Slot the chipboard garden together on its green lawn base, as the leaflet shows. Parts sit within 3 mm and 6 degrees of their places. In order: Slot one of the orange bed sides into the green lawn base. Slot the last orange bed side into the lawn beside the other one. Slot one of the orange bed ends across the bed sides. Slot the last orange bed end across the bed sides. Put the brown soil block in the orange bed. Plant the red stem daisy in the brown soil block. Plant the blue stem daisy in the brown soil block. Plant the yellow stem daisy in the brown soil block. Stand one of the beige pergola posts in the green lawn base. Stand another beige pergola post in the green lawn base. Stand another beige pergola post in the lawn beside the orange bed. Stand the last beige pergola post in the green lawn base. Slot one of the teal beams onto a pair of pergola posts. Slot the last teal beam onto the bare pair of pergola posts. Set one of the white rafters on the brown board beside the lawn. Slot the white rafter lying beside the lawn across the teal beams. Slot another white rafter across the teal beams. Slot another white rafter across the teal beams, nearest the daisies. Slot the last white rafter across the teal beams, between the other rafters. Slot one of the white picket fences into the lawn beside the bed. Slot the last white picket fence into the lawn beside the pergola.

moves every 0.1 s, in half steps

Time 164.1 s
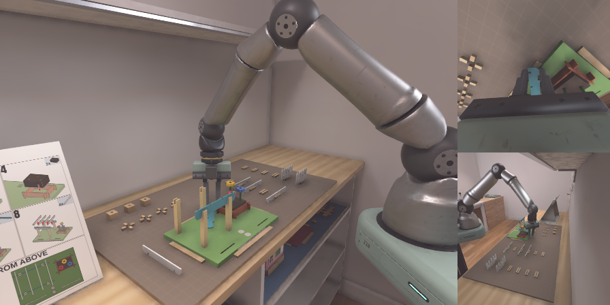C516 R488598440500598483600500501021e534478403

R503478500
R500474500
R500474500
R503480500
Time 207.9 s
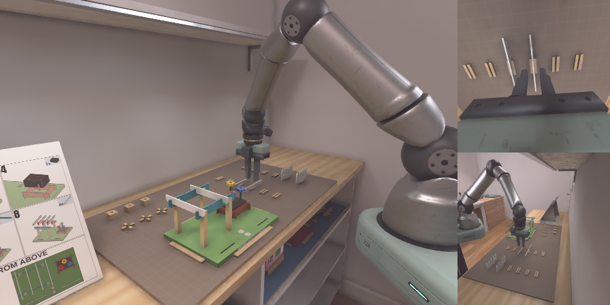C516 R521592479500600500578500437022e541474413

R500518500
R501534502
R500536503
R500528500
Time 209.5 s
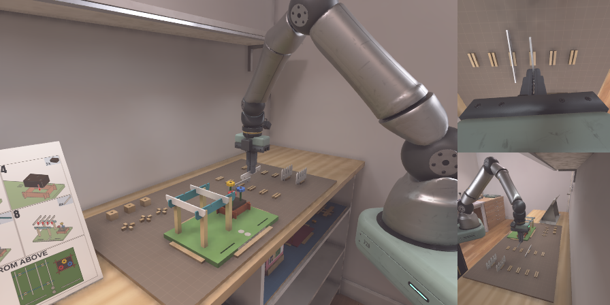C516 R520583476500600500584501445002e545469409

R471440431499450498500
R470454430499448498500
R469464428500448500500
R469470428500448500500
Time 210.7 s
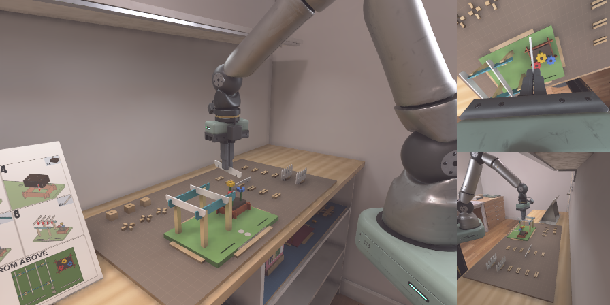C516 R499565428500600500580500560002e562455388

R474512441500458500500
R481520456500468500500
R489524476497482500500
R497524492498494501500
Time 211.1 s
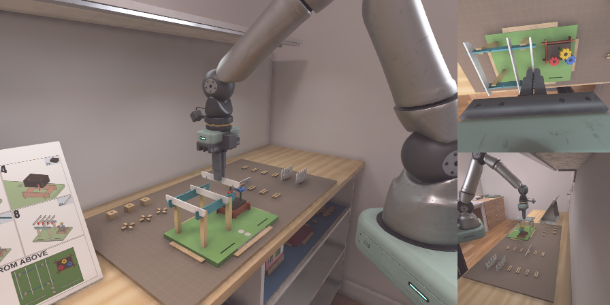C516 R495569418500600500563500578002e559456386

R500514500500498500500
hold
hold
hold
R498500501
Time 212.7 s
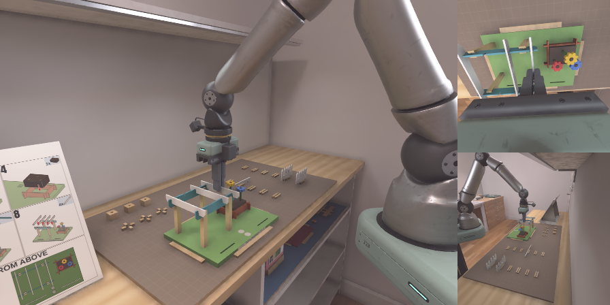C516 R494575418500600500562500578002e556458387

hold
R500502500500500500520
hold
hold
hold
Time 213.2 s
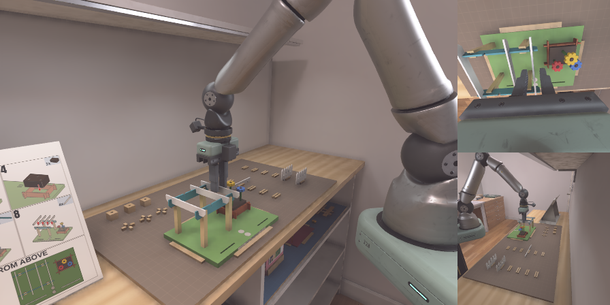C516 R495575418500600500562500578022e556458387

R500494500
R500484500
R503476510500508500500
R508472532500522500500
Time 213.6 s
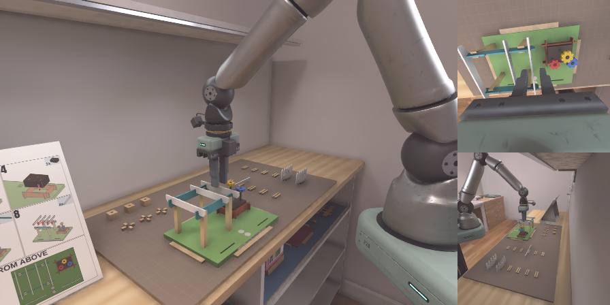C516 R495572420500600500566500575022e557457387

R513478556500536500500
R519494572500546500500
R520508581500552500500
R520518584500554500500
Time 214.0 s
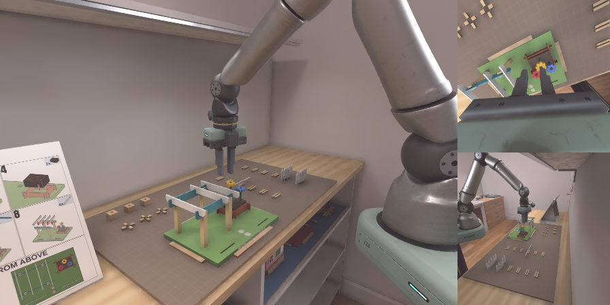C516 R499571436500600500588500547022e557457391

R520522584500554500500
R518526585500554500500
R520528584500554500500
R520528584501554502500
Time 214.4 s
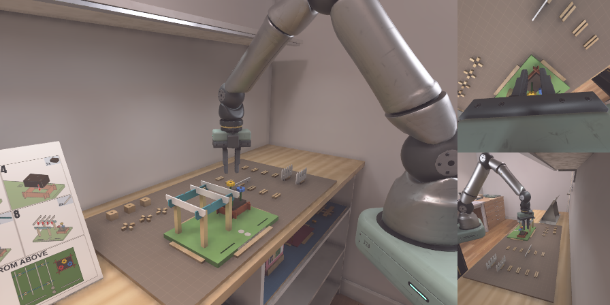C516 R503577455500600499600500507022e550463398

R520530584503556500500
R520532584502554499500
R520534584500554500500
R520536584500554500500
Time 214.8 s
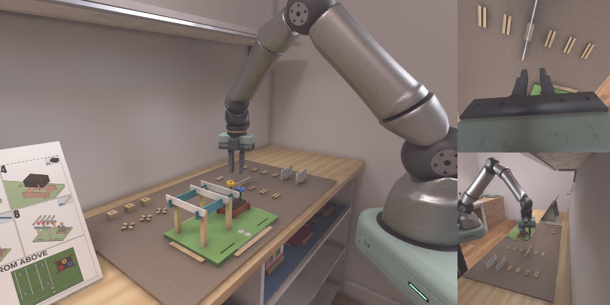C516 R508584473500600500594500465022e542471407

R518536578500550500500
R516532566501542502500
R514526550501534502500
R506520531500520500500
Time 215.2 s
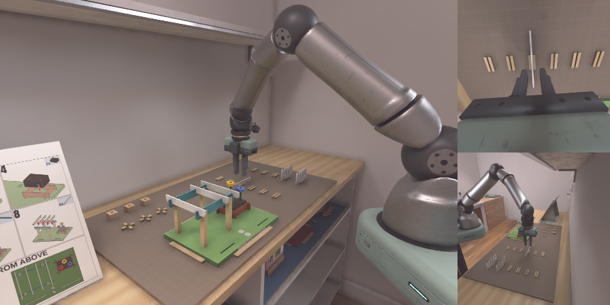C516 R511590486500600500579500439022e537480416

R503514513500508500500
R501508504
R501502502
hold
hold
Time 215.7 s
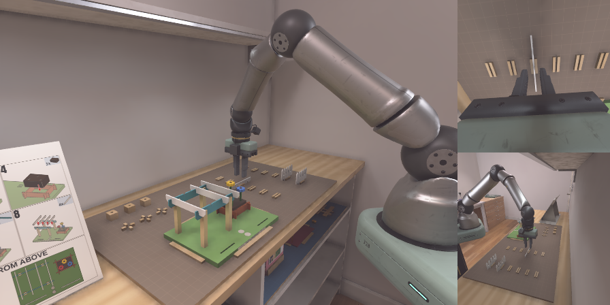C516 R511592487500600500578500438022e537481418

R500518500
R502534499
R502536499
R500528500
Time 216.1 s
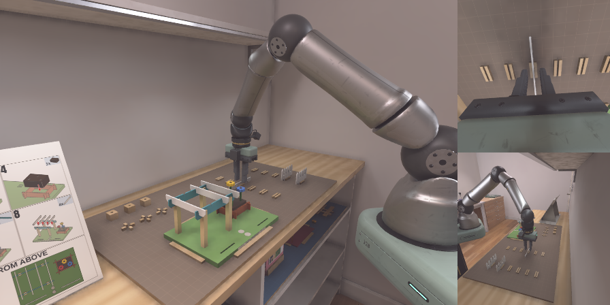C516 R512597487500600500578500438022e535484419

R500516500
R500504500500500500478
hold
hold
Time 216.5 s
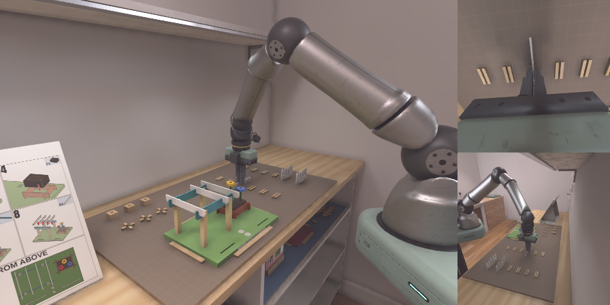C516 R512599487500600500578500438002e535485420

R500500500
R500498500
R500484500
R500466500
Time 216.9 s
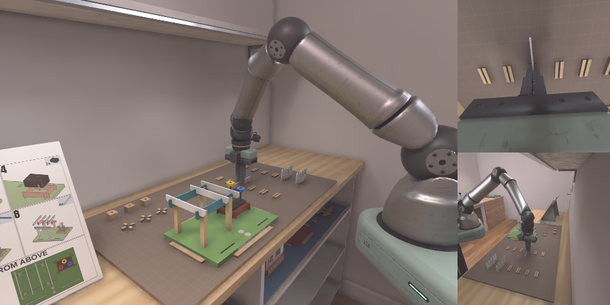C516 R512598487500600500578500438002e535484420

R499440498
R497422492500498500500
R488422466500482500500
R479430438500466500500
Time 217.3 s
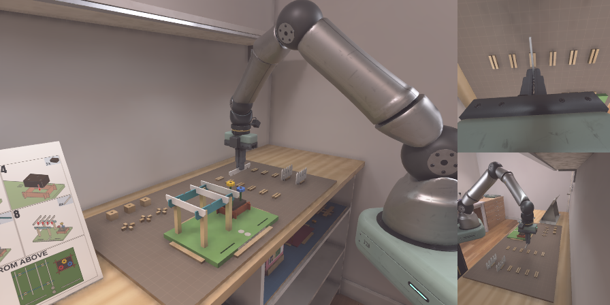C516 R510583484500600500582500442002e540476413

R469440412502454499500
R466450399502448499500
R464460396499446498500
R464466396497444500500
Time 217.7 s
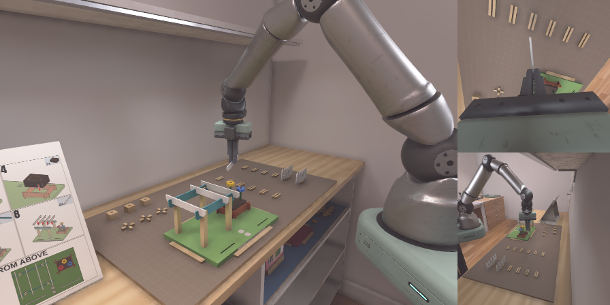C516 R503571463500600501597500477002e547465400

R464472396499444498500
R464474396500446500500
R464478396500446500500
R465482395499444498500
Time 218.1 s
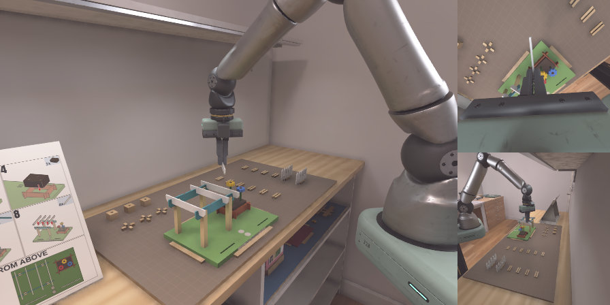C516 R495566440500600501598500519002e554459390

R464486396499444498500
R462490397498446501500
R464496396498446501500
R465504398500446500500
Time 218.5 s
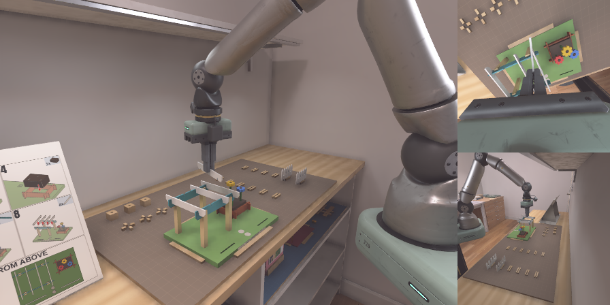C516 R487563417500600500581500558002e557457384

R470518414500454500500
R476530435500466500500
R487532464500480500500
R496528488
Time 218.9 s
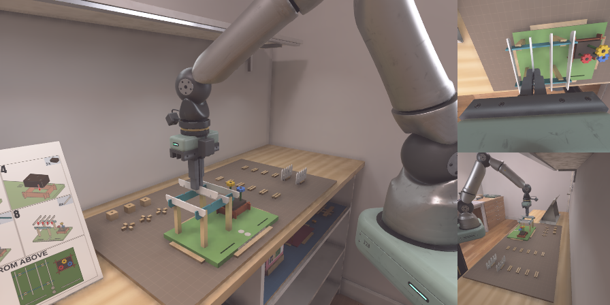C516 R482569403500600501563499578002e553459380

R500516500
hold
hold
hold
R498504501
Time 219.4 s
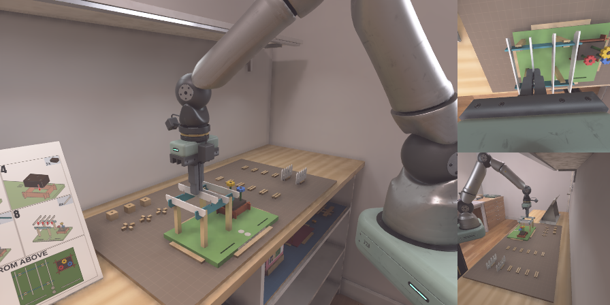C516 R482571403500600500563500578002e552459380

R500514500
R500524500
R501522502
R501518502
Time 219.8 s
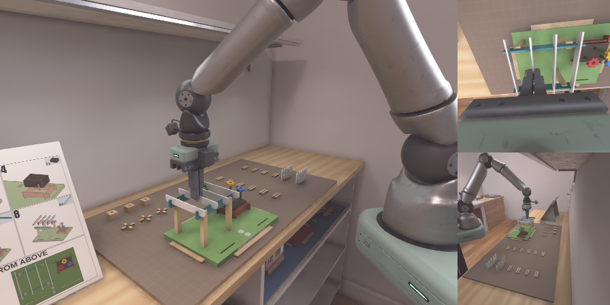C516 R482574403500600501563500578002e551461381

R502514499
hold
hold
R500500500
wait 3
R500500500500500500520
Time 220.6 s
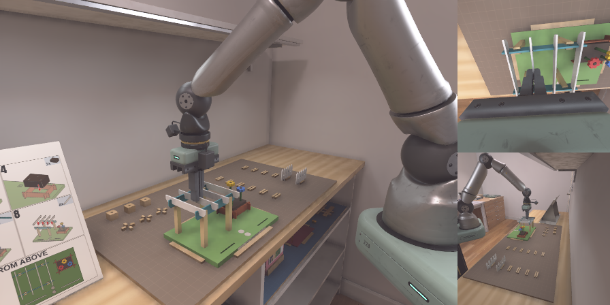C516 R482575403500600501563500578002e550461381

hold
hold
hold
R500496500
